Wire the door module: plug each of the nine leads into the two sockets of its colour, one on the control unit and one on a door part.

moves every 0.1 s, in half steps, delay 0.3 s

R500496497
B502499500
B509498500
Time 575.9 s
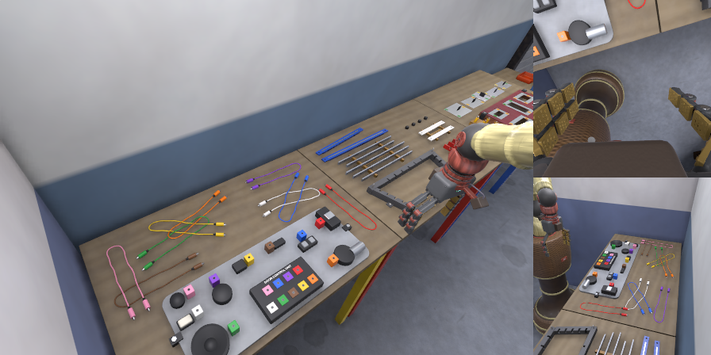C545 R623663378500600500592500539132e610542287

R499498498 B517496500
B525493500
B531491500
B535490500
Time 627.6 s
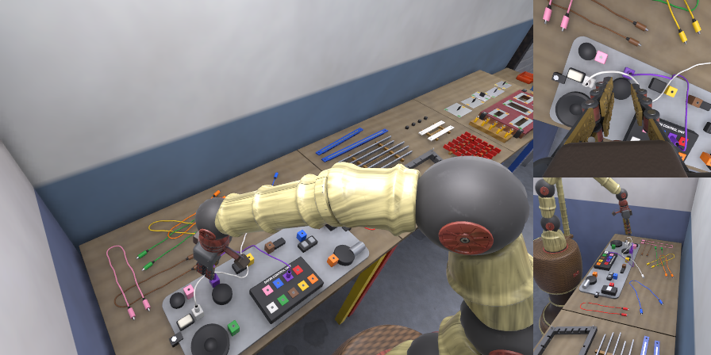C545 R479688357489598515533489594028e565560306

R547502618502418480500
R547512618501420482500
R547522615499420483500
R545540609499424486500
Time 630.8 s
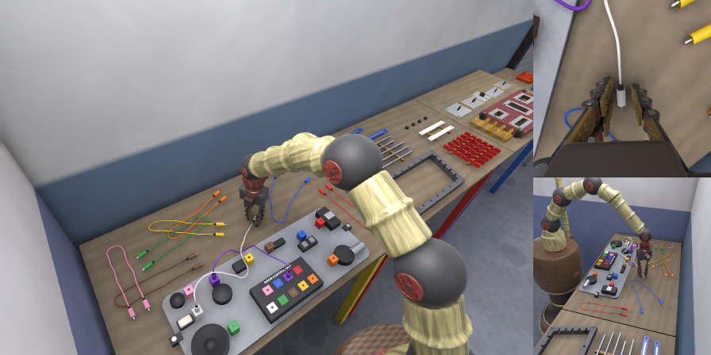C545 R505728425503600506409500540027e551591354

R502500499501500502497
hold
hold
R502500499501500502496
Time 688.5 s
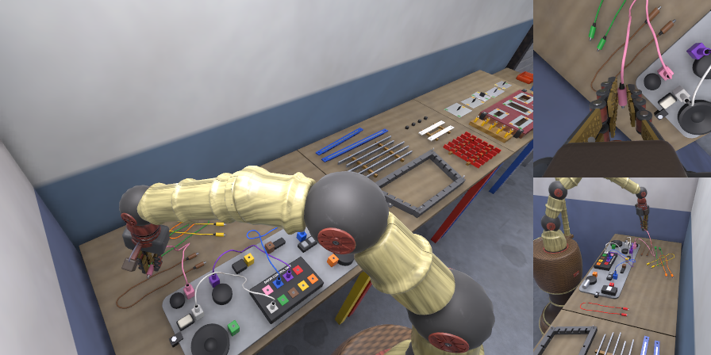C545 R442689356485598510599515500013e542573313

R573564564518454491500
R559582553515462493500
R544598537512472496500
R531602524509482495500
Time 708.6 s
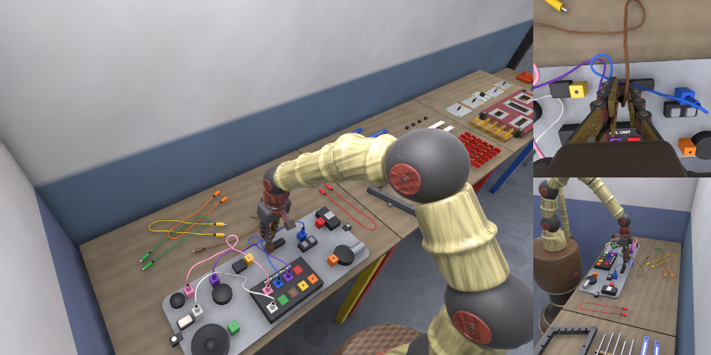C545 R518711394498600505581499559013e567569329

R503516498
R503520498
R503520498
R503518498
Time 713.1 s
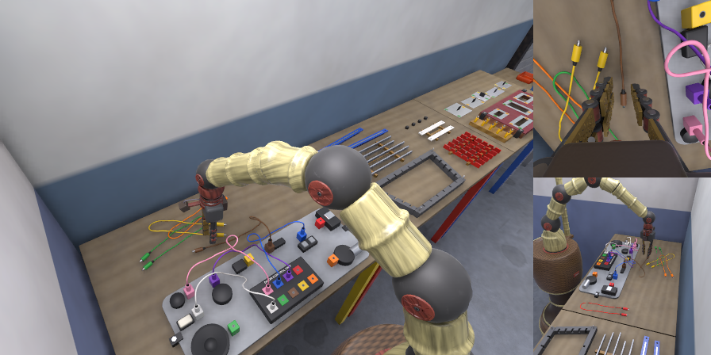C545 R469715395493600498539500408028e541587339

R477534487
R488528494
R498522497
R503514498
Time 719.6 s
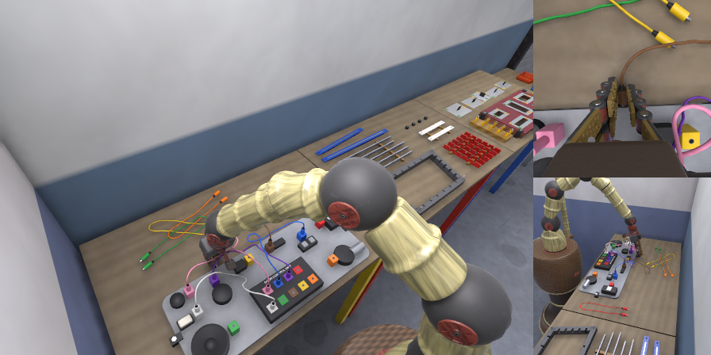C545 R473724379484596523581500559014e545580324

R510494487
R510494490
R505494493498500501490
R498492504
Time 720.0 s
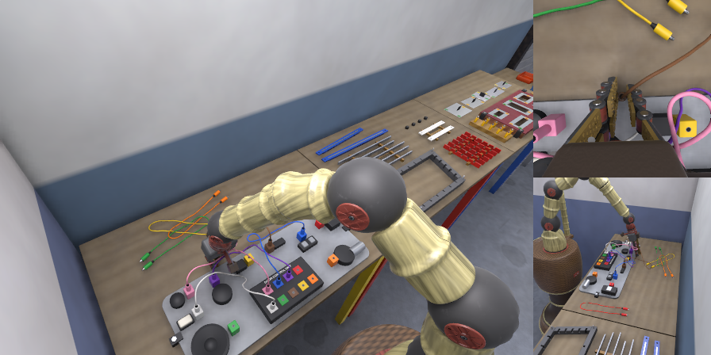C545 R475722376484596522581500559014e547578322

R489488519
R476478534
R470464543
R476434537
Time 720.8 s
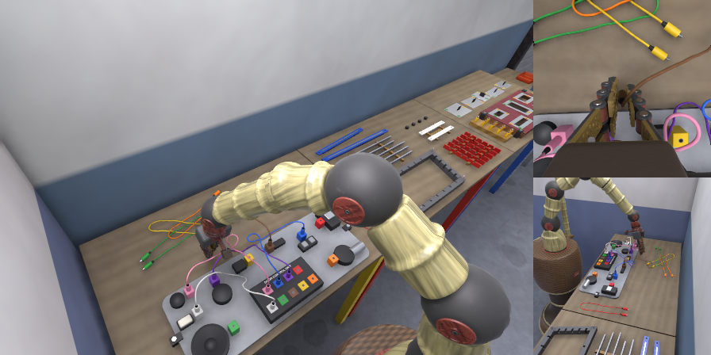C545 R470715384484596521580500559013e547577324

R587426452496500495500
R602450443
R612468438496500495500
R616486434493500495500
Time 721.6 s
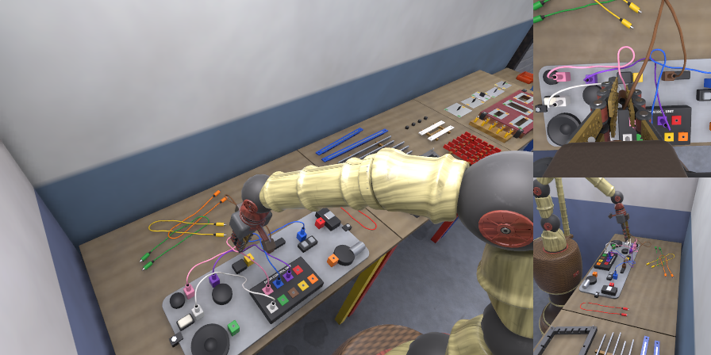C545 R500684368485597520580501560012e580557302

R610530436493502495500
R596550448
R576562461496500495500
R540556489
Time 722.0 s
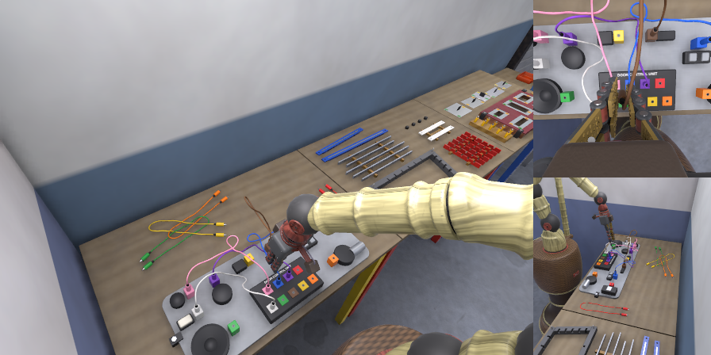C545 R524686354486598517580501559012e598555288

R505538516
R488520527
R487506523
R493498511
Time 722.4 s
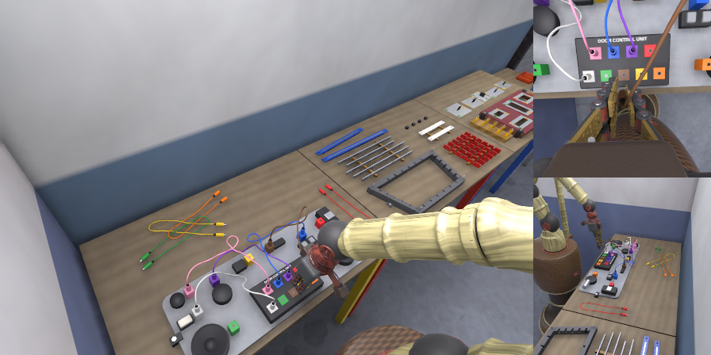C545 R540698347489598515580500559012e601556285

hold
hold
hold
R503498500
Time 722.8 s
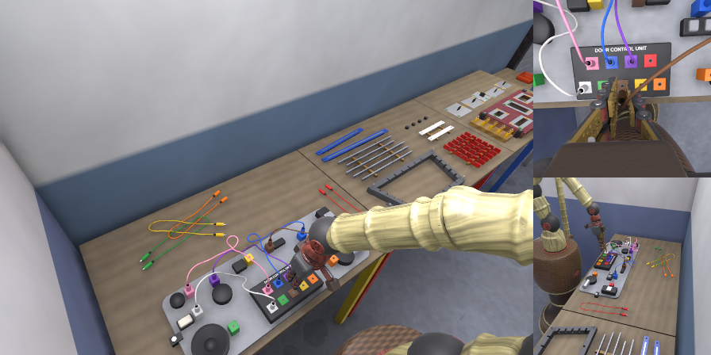C545 R537701352490598514581500559012e596557290

hold
hold
hold
hold
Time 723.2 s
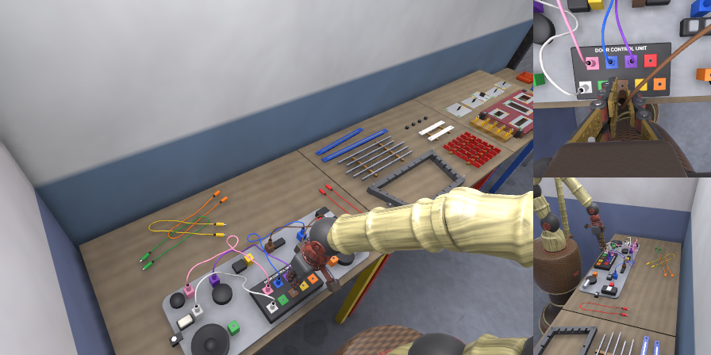C545 R537701351489598515580500559012e596557290

hold
hold
R501502502496500498500
R500508503493500495500
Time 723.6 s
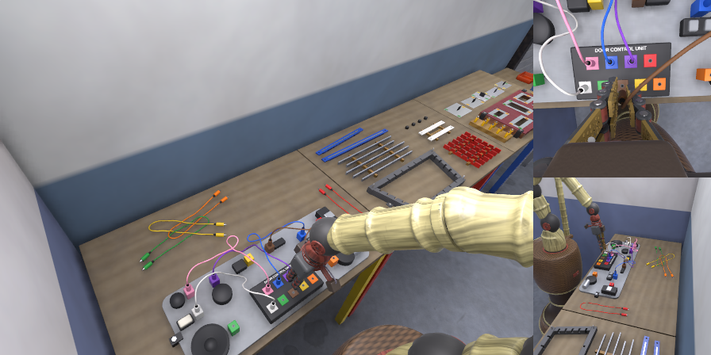C545 R537701351489598515580500559012e596557290

R498514504489500493500
R498520504487500490500
R498522504488500491500
R500524503491500495500
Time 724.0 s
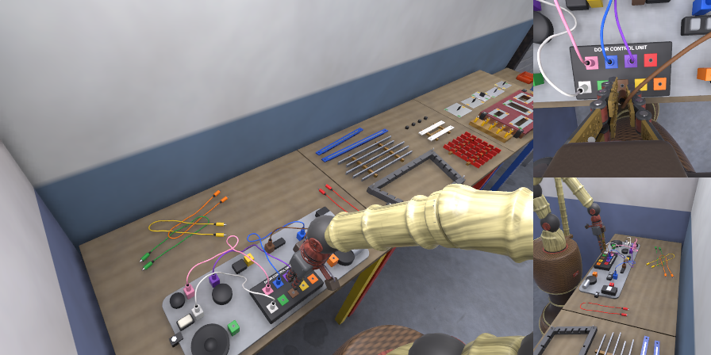C545 R537702352491599512581500559012e593557293

R503522500495500497500
R503520500
R503518498
R503516498
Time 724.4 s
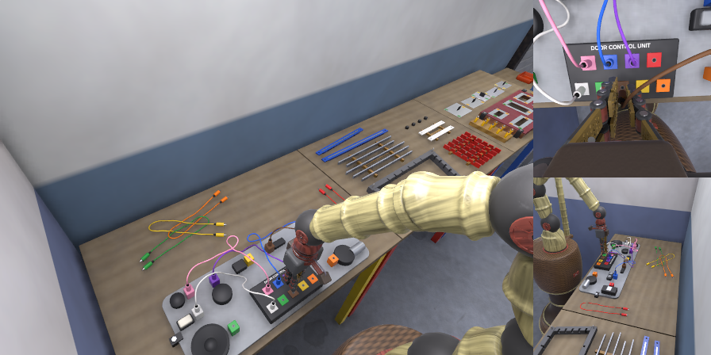C545 R536708353497600503581500559012e586559301

R502516499
R502514499
R503516498
R503520498
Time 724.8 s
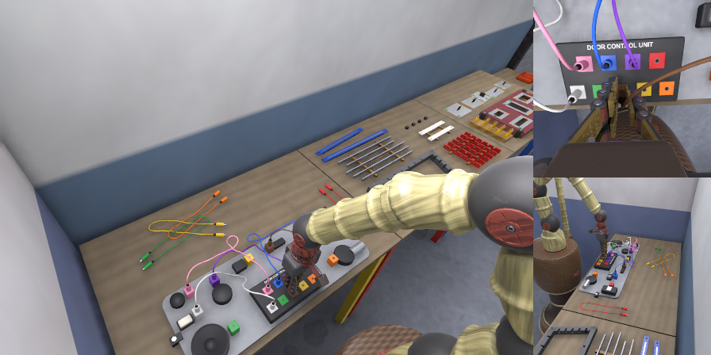C545 R536712353498600503581500559012e582560304

R505520496
R505518496
hold
Re480500523
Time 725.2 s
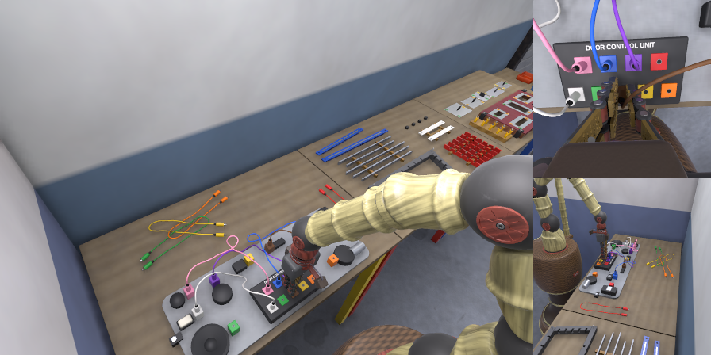C545 R536715353498600503581500559012e581561306

hold
hold
R503506500
R501500502500500500510
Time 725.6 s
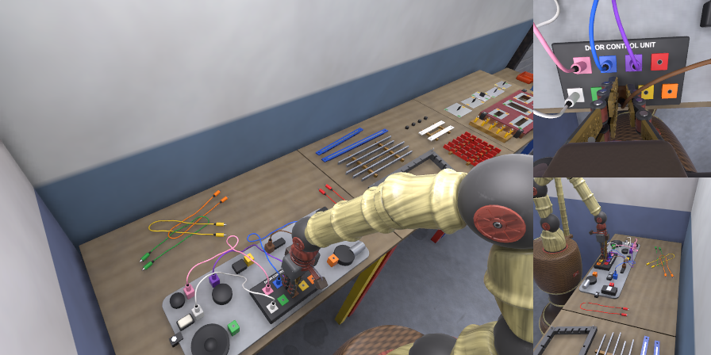C545 R536715353498600503581500559012e580561307

R501498502
R501498502501500502500
hold
hold
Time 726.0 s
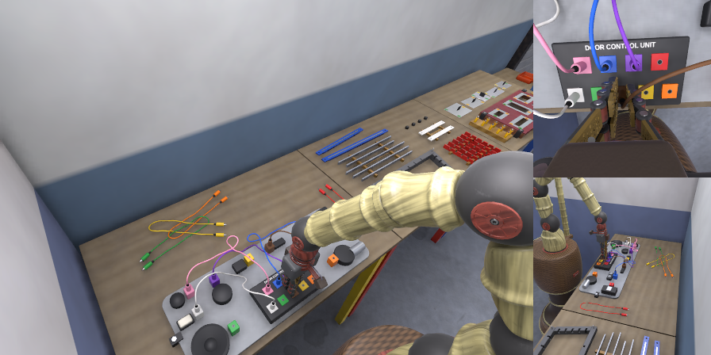C545 R536715353498600502581500559012e580561307

R503494498
hold
R508496491
R517494479
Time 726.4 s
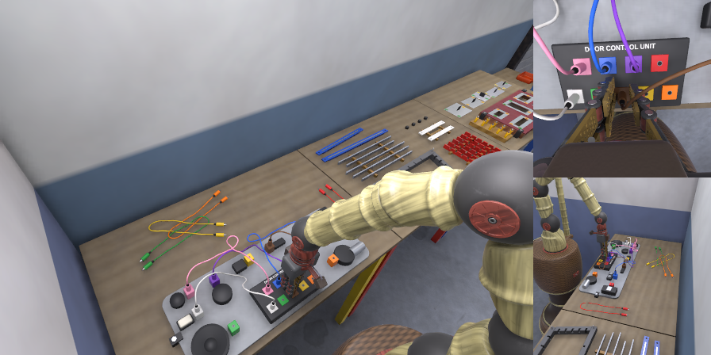C545 R536715353498600502581500559023e580561307

R527486463
R534474456
R532444460
R526416472500502500506
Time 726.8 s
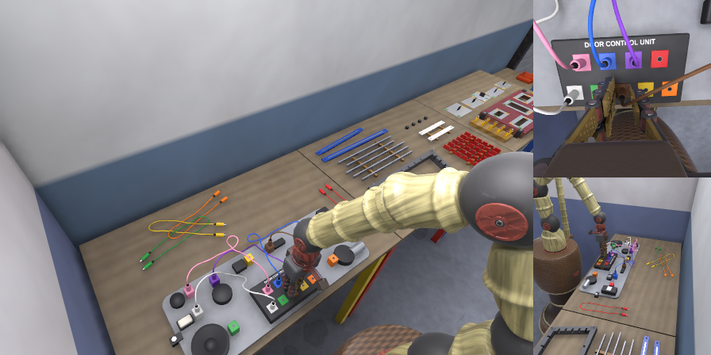C545 R537715351498600503581500559022e582560305

R523402500500516500500
R524406534497534500500
R531432575496556501500
R537460603497576502500
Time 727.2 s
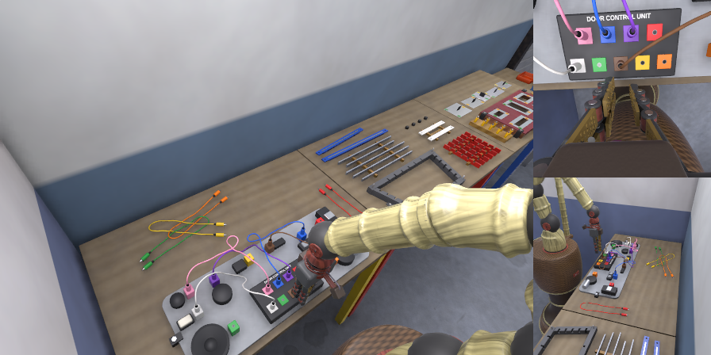C545 R544701343497600504582500558023e598555288

R543478616497588502500
R547486621498592501500
R547490621498592501500
R547492621500592503500
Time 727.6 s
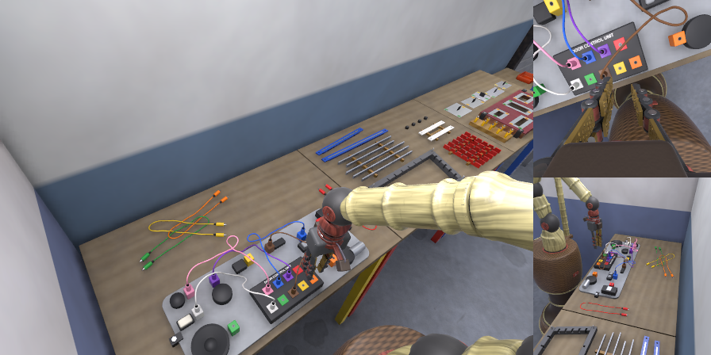C545 R549689357496600503597503524029e598554288

R547494621501594502500
R547496621501594502500
R547498621500592503500
R547500621500592503500
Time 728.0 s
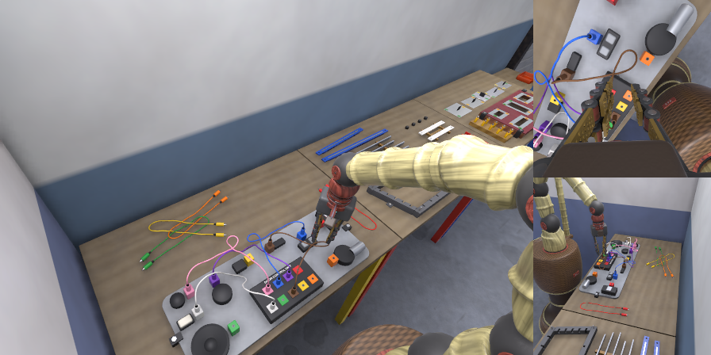C545 R558687383496600502590504457028e593555303

R547504621500592503500
R545510619501592504500
R545518619501590504500
R546526617500588503500
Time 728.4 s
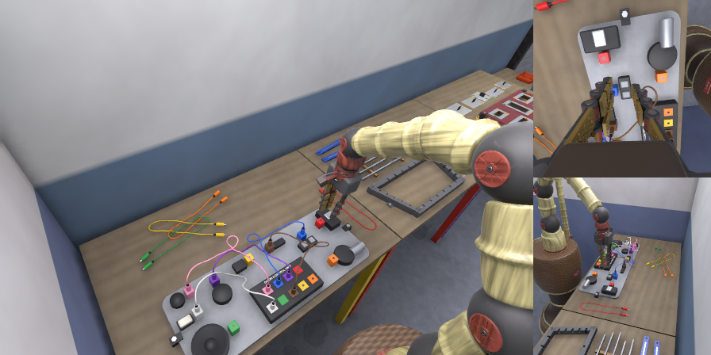C545 R567687409496600503543504410028e591559322

R544542611498586504500
R539556604501580504500
R533574588501568504500
R527584570501554502500
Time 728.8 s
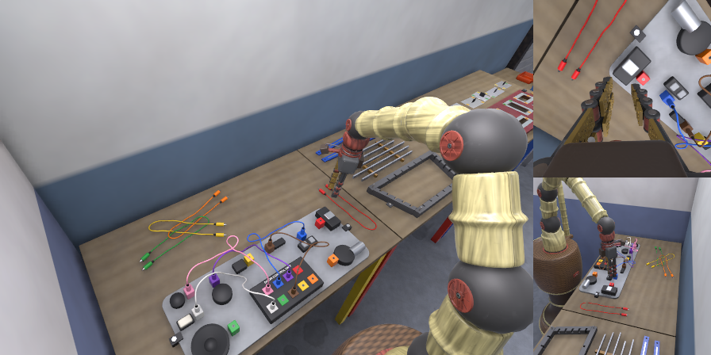C545 R576691435496600503477502403028e592568342

R519576544501536502500
R507556522503520500500
R502528506
hold
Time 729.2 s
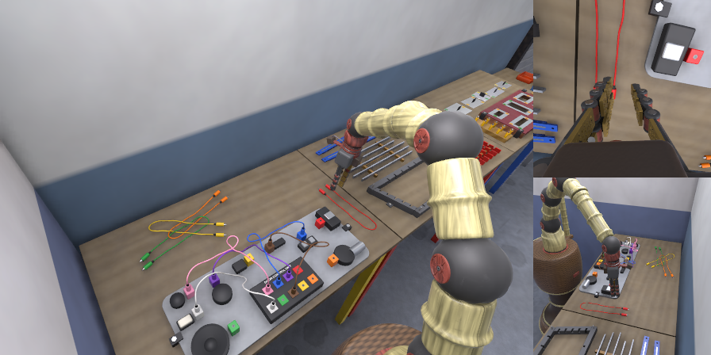C545 R583707454495600504433499426028e594582362

hold
hold
hold
hold
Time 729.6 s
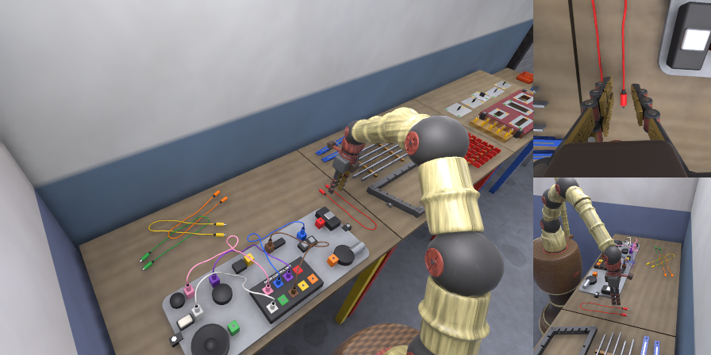C545 R584714458495600505427500432028e594586366

R498498497
hold
hold
hold
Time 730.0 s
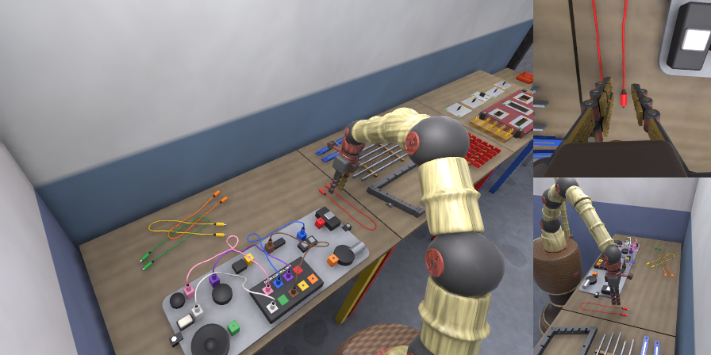C545 R584715458495600505427500432028e594587366

R492506506500502500503
R483518514500504500500
R474534523500506500500
R471544528501506502500
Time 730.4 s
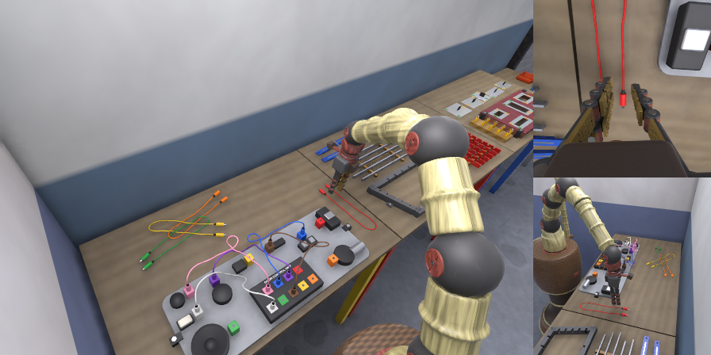C545 R584715457495600505427500432028e594587366

R477542523
R489534511503502500500
R496522501
R498514497
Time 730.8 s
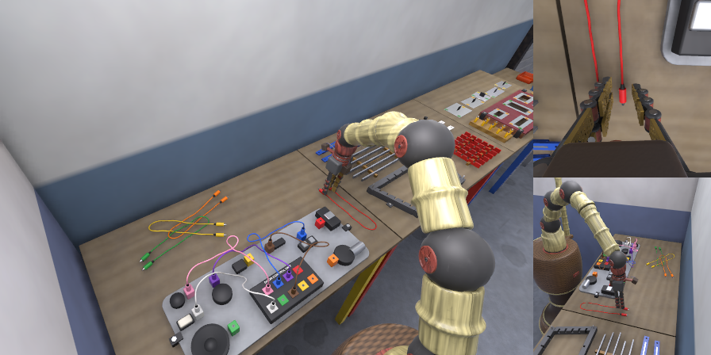C545 R579722462495600505424499435032e591593372

R499504498
hold
hold
R499502498500500500481
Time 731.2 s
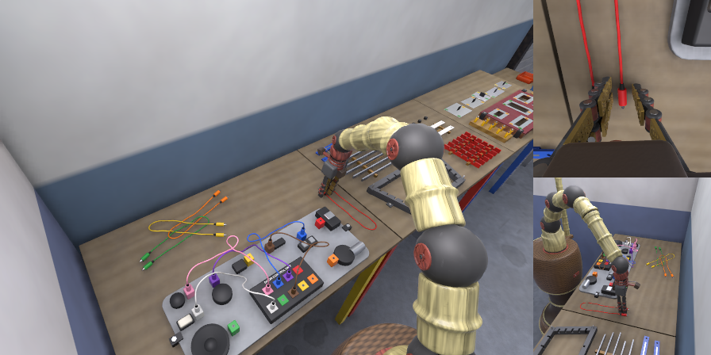C545 R577728464495600506423500436031e590597374

hold
hold
hold
hold
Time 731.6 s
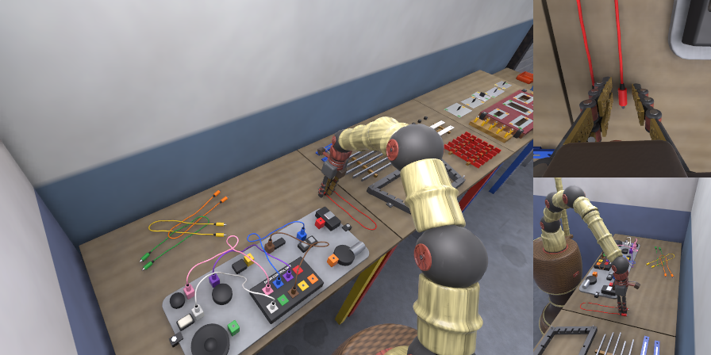C545 R577728464496600506423501436031e590597374

hold
hold
hold
hold
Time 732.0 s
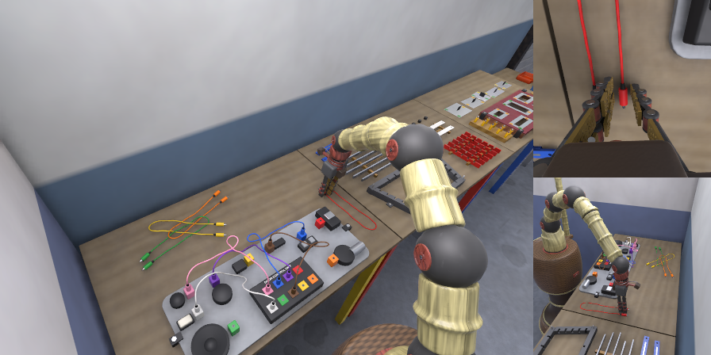C545 R577728465496600506423501436023e590597374

hold
R498484494
R498462494498498501500
R495424494501488502500
R491396489503476500500
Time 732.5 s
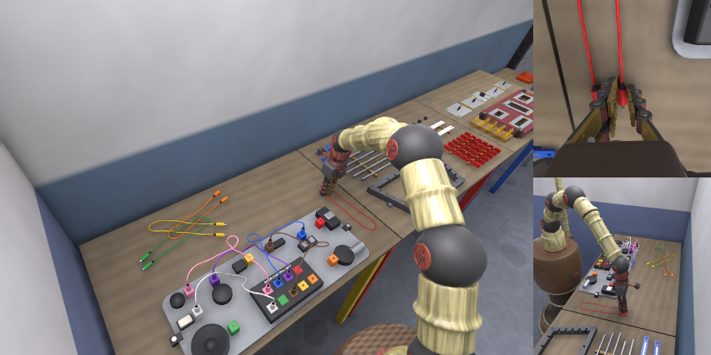C545 R577728465496600506423501436014e590597374

R482382481506458498500
R473386475506438498500
R465406472508420497500
R463428468509410495500
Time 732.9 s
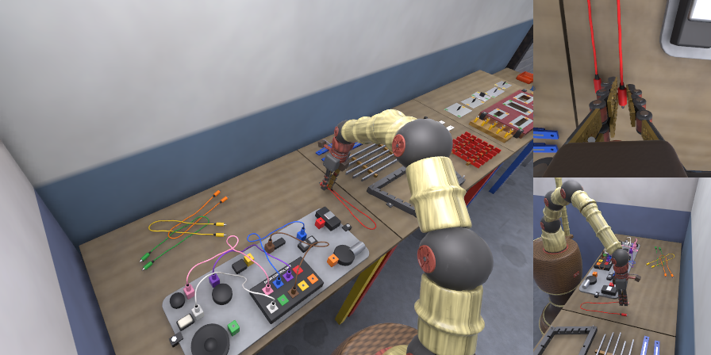C545 R576715463495600507430501429014e590590369

R461448467511408494500
R461464467512406493500
R461478467514406492500
R461488467514406492500
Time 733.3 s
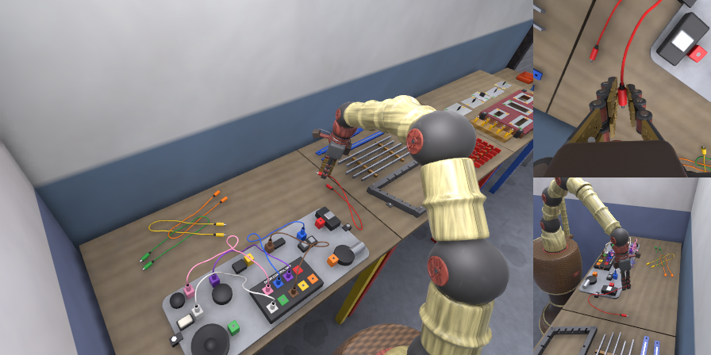C545 R570695458492599510478508403014e589578357

R461494467513406490500
R463498466514406489500
R461502467514408489500
R464506467516408488500
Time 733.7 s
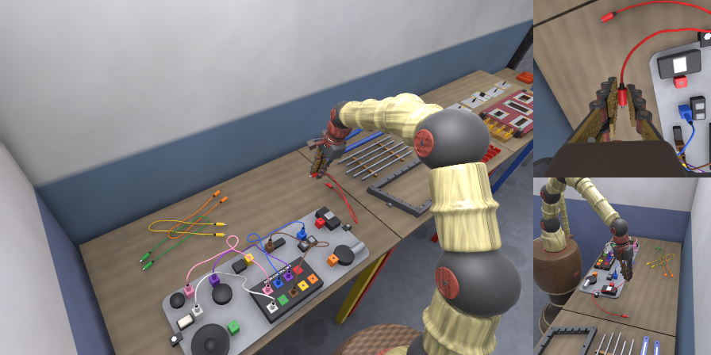C545 R561690451490599514547517413014e587572349

R463518468516406488500
R463532468517408486500
R463550468517410486500
R465568469517414486500
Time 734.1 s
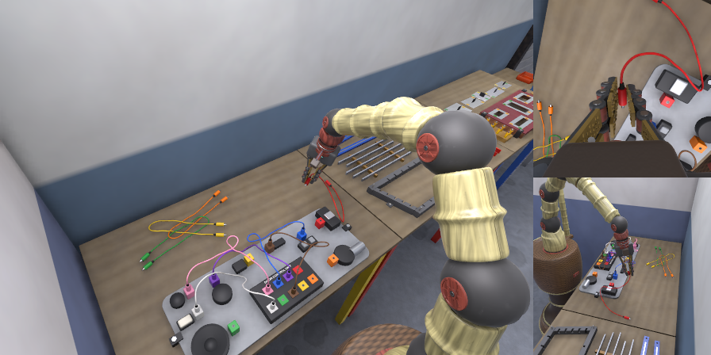C545 R553691444488598517592518466014e585570343

R471590472516428488500
R478600482513444490500
R487586487508466494500
R497558492503484498500
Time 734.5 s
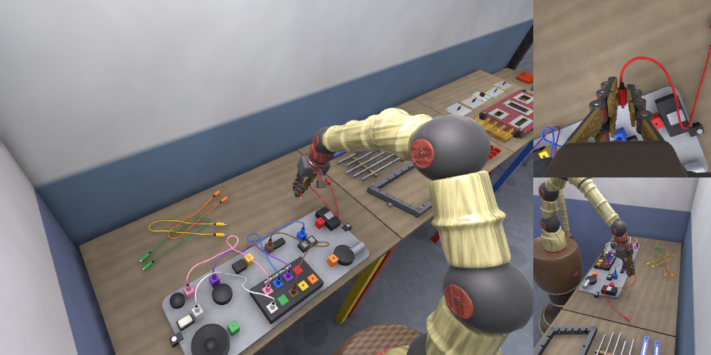C545 R544702437485597521594508533014e581572342

R502526496
hold
R502494499501500502500
hold
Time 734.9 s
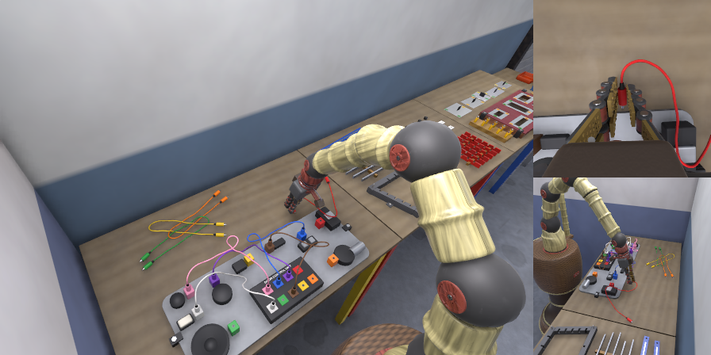C545 R541720434484596522581500559014e578579348

hold
hold
hold
R504496499
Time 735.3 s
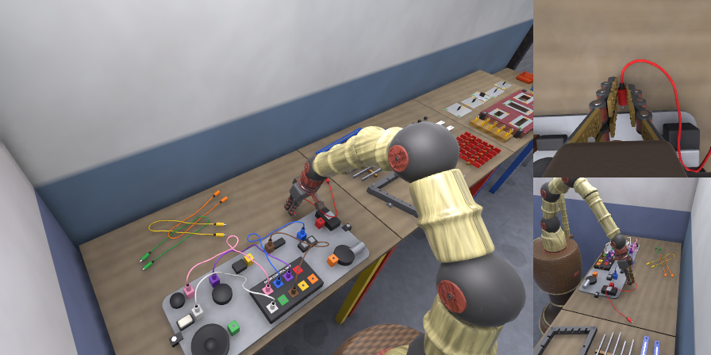C545 R541721434484596522581500559014e577579349

hold
R504496499
hold
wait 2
R503502498
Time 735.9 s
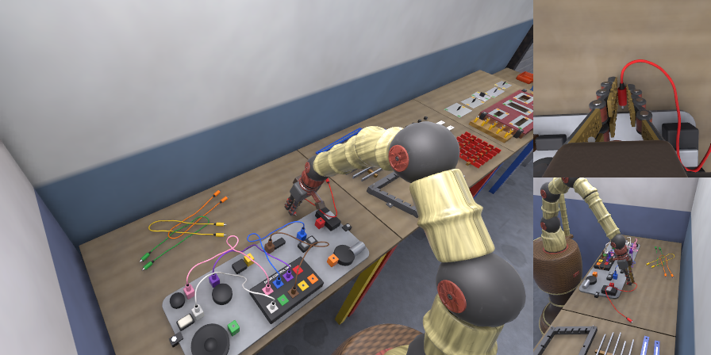C545 R541721434484596522581500559014e578579349

R503508495
R505516491
R509518488
R510512487
R511500489
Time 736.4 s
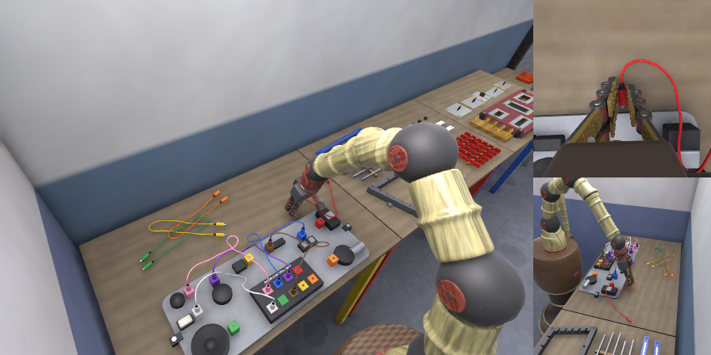C545 R541723434484596522581500559014e578580349

R510490487
R509486488
R510488484
R513488485
